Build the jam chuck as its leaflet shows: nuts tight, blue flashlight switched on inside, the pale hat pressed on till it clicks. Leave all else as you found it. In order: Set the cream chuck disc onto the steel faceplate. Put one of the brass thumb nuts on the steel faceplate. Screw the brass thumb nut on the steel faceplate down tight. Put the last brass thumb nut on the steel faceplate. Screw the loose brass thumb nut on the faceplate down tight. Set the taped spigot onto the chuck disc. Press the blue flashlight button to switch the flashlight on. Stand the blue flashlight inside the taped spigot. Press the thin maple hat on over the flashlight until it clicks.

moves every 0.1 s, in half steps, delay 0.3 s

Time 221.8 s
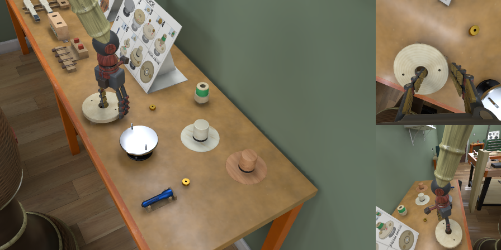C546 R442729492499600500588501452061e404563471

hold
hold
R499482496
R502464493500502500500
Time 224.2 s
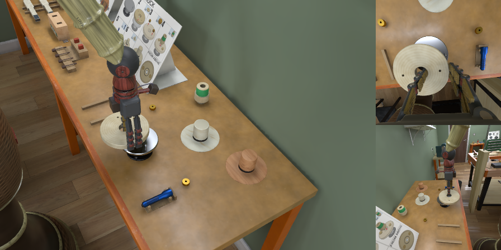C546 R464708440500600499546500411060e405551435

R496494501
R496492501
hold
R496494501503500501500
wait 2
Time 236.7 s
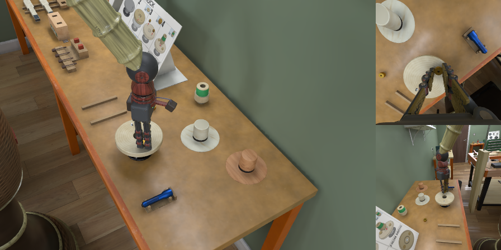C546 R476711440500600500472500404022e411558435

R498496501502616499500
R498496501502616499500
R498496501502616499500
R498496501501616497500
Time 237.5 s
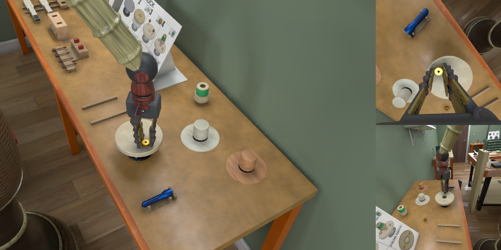C546 R476711439500600500406500534022e411558435

R499496503501616497500
R499496503503610497500
R499496503501584497500
R499496503502558499500
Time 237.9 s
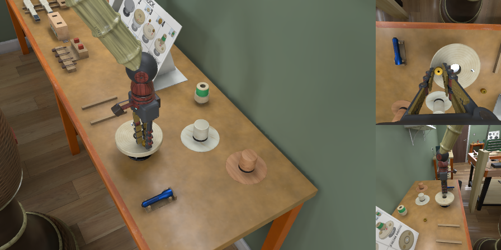C546 R476711439500600499461501592022e411559435

R501496502502542499500
R501496502501538497500
R501496502501538497500
R501496502501542497500
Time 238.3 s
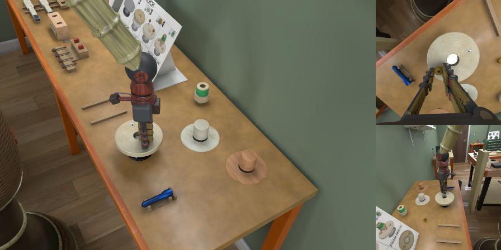C546 R476711439500600499508501600022e411559435

R501496502502568499500
R501496502502596499500
R501496502501612497500
R501496502501616497500
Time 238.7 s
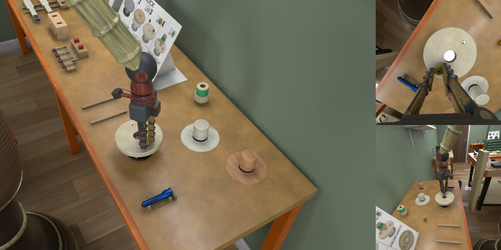C546 R476711439500600499541501591022e411559435

R501496502503616497500
R501496502503616497500
R500494500501616497500
R500494500501616497500
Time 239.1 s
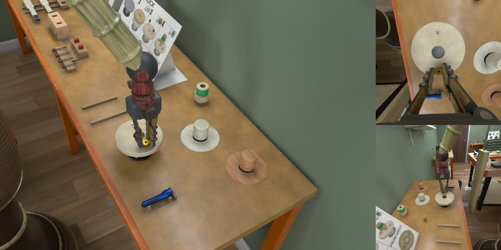C546 R476711439499600499594501534022e411559435

R500494500501616497500
R500494500501616497500
R500494500501616497500
R500494500501610497510
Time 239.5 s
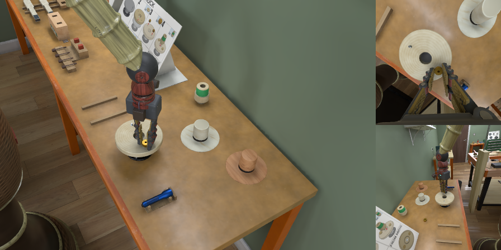C546 R476711440499600500589500454022e411559435

R500494500499580498500
R500494500500546500500
R498494501500518500500
R496496500
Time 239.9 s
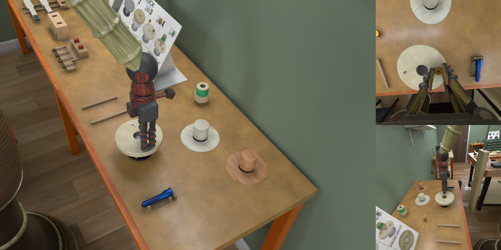C546 R476711440500600500536500407022e411559435

R494498500499500498500
hold
hold
hold
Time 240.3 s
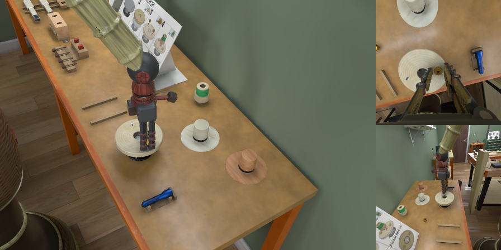C546 R476711439500600500528500404032e410559435

R498496501500454500500
R498496501500408500500
R497496499498386501500
R497496499498384501500
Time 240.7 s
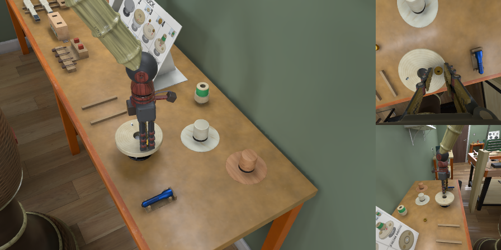C546 R476711440500600500538500407032e410559435

R498496501498384501500
R496498501500384500500
R496498501500384500500
R496496500499384498500
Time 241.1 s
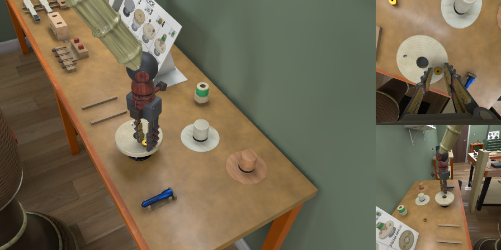C546 R476711439500600499593500464032e410559435

R497496499499384498500
R497496499498384501500
R498496501498384501500
R499496503498384501500
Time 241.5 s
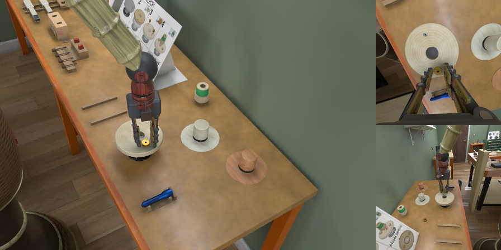C546 R476711440501600500590499544032e410559435

R496498501500384500500
R496496500500384500500
R496496500499384498500
R498496501497384499500
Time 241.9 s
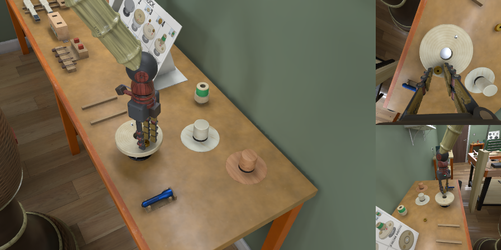C546 R476711440500600500529500596032e410559435

R496498501497384499500
R498496501498384501500
R497496499498384501500
R498496501500384500500
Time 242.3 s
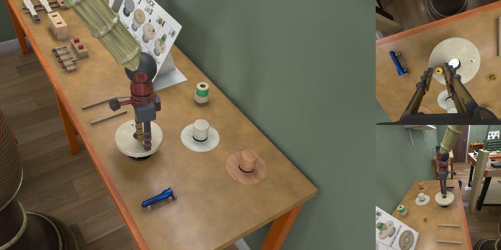C546 R476711440501600500450500587032e410559435

R496496501500384500500
R498496501499384498500
R498496501497384499500
R496496501497384499500
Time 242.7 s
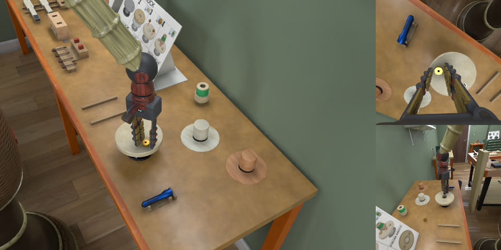C546 R476711440500600501403500523032e410559435

R498496501500384500500
R497496499500384500500
R497496499500384500500
R498496501497390499480
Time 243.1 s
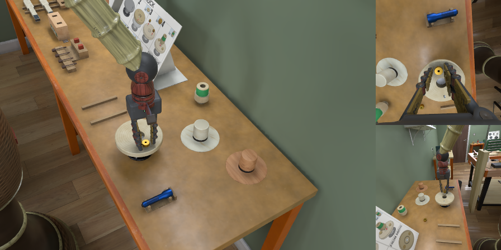C546 R476711440500600500417500444032e410559435

R498496501499420498500
R496496501499454498500
R496496500500480500500
hold
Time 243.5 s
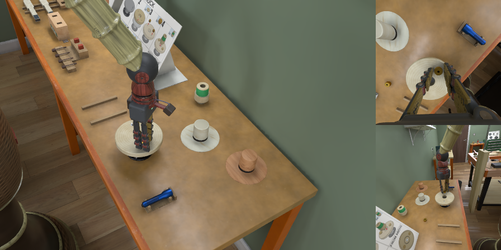C546 R476711440500600500475500403032e410560435

hold
hold
hold
hold
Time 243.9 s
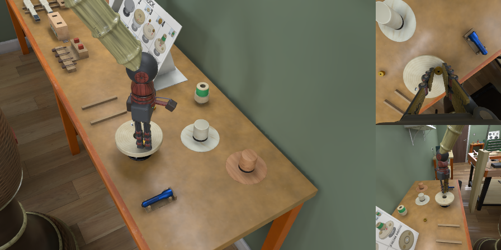C546 R476711440500600500484500401023e410560435

R498496501500546500500
R498496501500592500500
R498496501502616499500
R498496501502616499500
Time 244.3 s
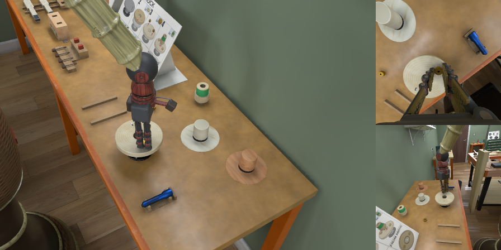C546 R476711440500600500474500404022e410560435

R498496501502616499500
R498496501502616499500
R498496501502616499500
R498496501502618499500
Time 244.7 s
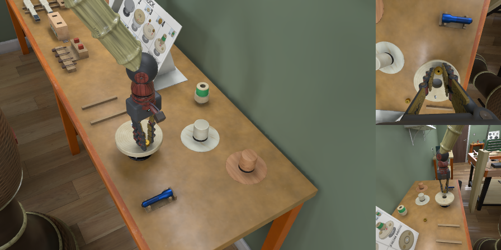C546 R476711439500600500412500453022e410560435

R498496501502618499500
R499496503502616499500
R499496503502616499500
R499496503502616499500
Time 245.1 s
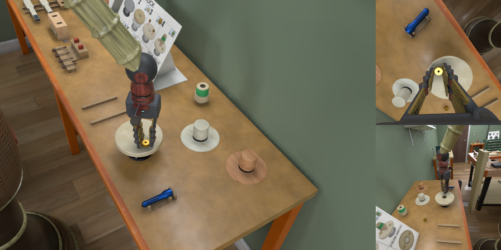C546 R476711439500600500406500533022e410560435

R499496503502618499500
R499496503502618499500
R499496503502616499500
R499496503502616499500
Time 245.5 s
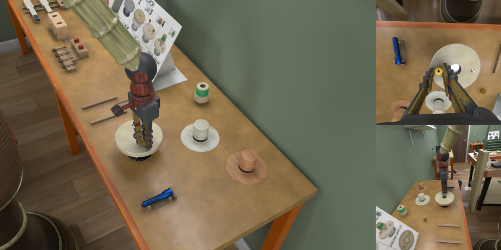C546 R476711439501600500460501592022e409560435

R499496503502616499500
R501496502503616497500
R501496502503616497500
R501496502501618497500
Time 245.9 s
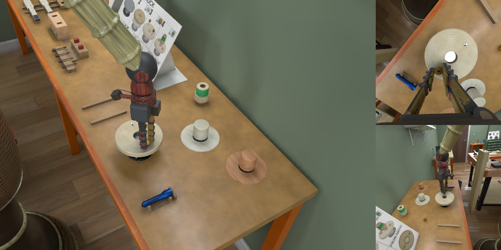C546 R476711439500600499540501592022e410560435

R501496502502618499500
R501496502501612497500
R501496502501586497500
R500496500501558497500
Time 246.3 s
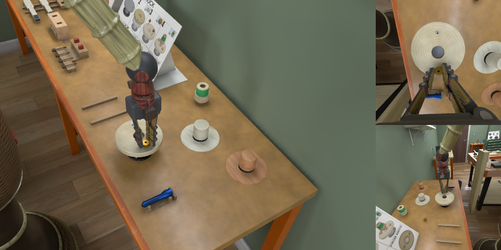C546 R476711439500600499594501533022e410560435

R500496500501542497500
R500496500501538497500
R500496500501538497500
R500496500501544497500
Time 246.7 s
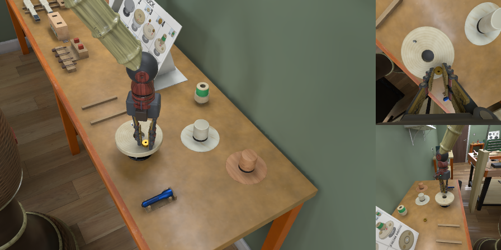C546 R476711440499600499599500485022e410560435

R500496500499570498500
R500494500500596500500
R500494500502612499500
R500494500501610497510
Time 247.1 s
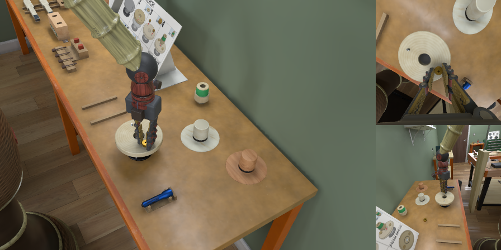C546 R476711440500600500587500451022e410560435

R500494500499582498500
R500494500500546500500
R500494500500518500500
hold
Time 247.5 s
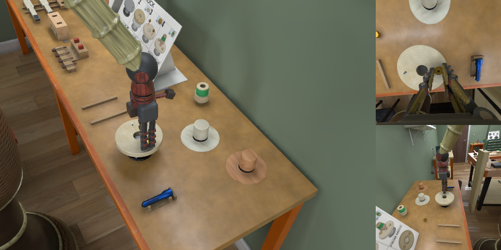C546 R476711440500600500534500406022e409560435

hold
hold
hold
hold
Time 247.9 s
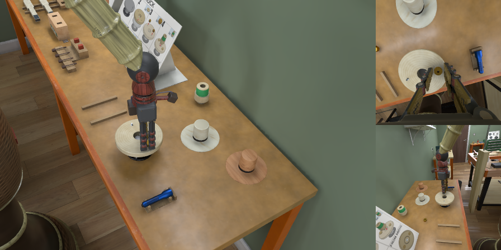C546 R476711440500600500527500404032e409560435

R496498500500456500500
R496498500499410498500
R496496501499386498500
R498496501500384500500
R498496501498384501500
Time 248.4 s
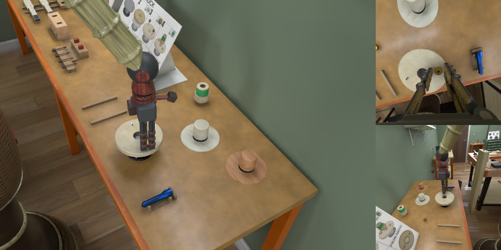C546 R476711439500600500545500411032e409560435

R497496499498384501500
R496496501497382499500
R497496499500382500500
R498496501500384500500
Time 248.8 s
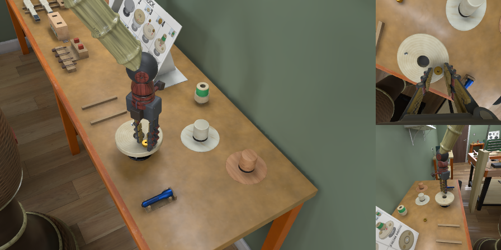C546 R476711440500600499596500472032e409560435

R498496501500384500500
R496496501497384499500
R496496500497384499500
R498496501498384501500
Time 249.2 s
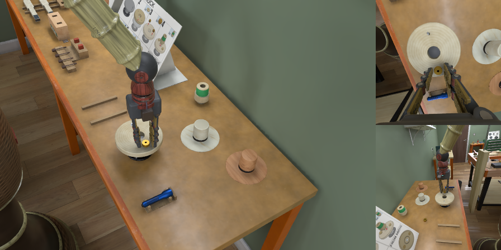C546 R476711440500600500586500551032e409560435

R498496501498384501500
R498496501500384500500
R497496499500384500500
R497496499500384500500
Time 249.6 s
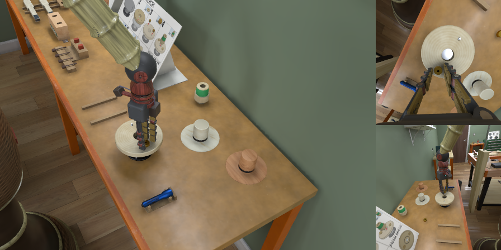C546 R476711440501600500511500599032e409560435

R498496501497384499500
R496498501497384499500
R496496501497382499500
R496496501500382500500
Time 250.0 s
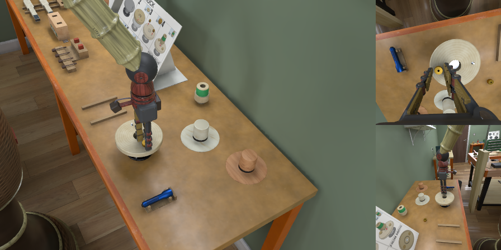C546 R476711439500600501443500582032e409560435

R498496501500384500500
R498496501500384500500
R498496501497384499500
R496496500497384499500
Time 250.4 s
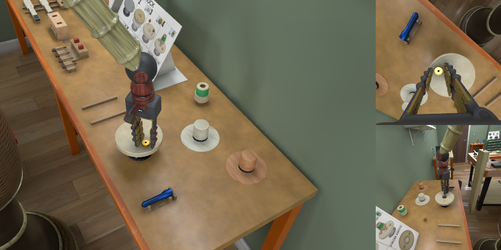C546 R476711440500600501401500513032e409560435

R496496500497384499500
R496496501500384500500
R498496501500390500480
R498498501500420500500
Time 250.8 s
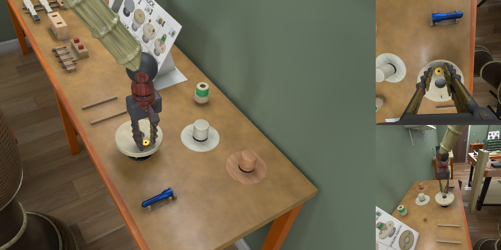C546 R476711440500600500423500437032e409560435

R497498499500454500500
R496496501500480500500
hold
hold
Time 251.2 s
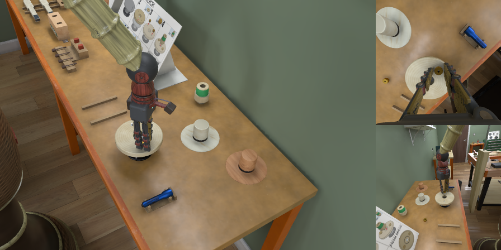C546 R476711440500600500478500403032e409560435

hold
hold
hold
R498496501500546500500
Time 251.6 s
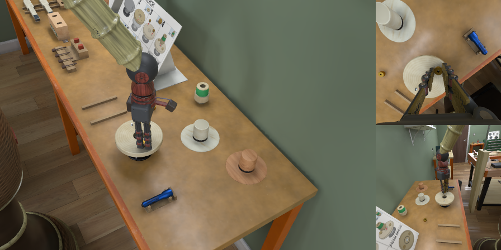C546 R476711439500600500483500401023e409560435

R498496501500592500500
R496496501500616500500
R496496501502618499500
R497496503502618499500
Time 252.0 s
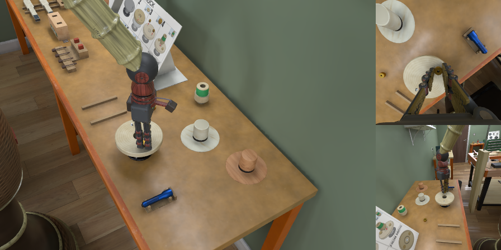C546 R476711439500600500464500407022e409560435

R499496503502618499500
R499496503502616499500
R499496503502616499500
R499496503502618499500
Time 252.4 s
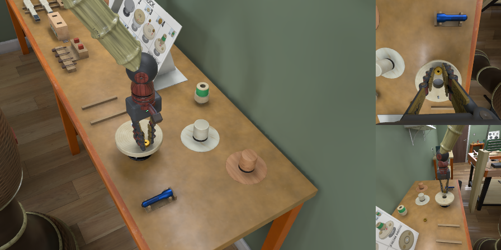C546 R476711439500600500407500463022e409560435

R499496503502618499500
R499496503503618497500
R499496503503616497500
R501496502502616499500
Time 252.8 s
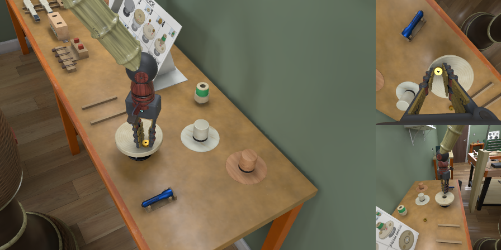C546 R476711439500600499415500552022e409560435

R501496502502618499500
R501496502502618499500
R501496502501618497500
R501496502501616497500
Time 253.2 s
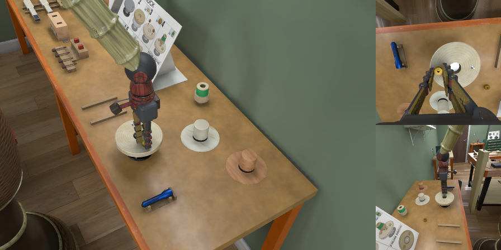C546 R476711439500600499480501598022e409560435

R500496500503616497500
R500496500503616497500
R500496500501618497500
R500496500502618499500
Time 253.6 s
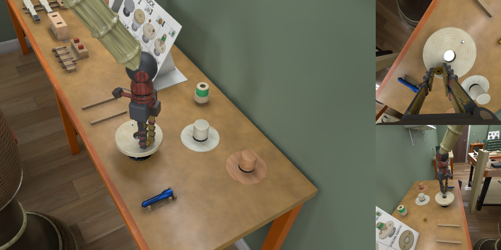C546 R476711440500600499549501587022e409561435

R500494500501616497500
R500494500501616497500
R500494500501616497500
R500494500501618497500
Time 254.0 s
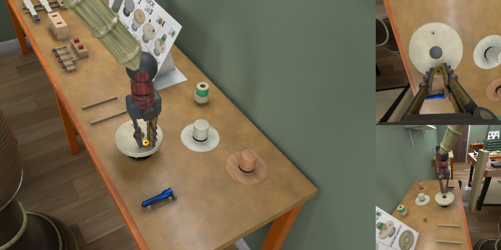C546 R476711440500600499597501523022e409561435

R498494501501618497500
R498494501502616499500
R498494501502610499510
R498494501500580500500
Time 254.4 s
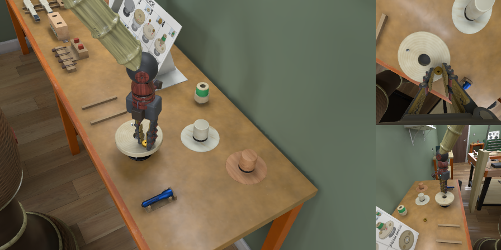C546 R476711440500600500583500444022e409561435

R498494501500546500500
R498494501500520500500
hold
hold
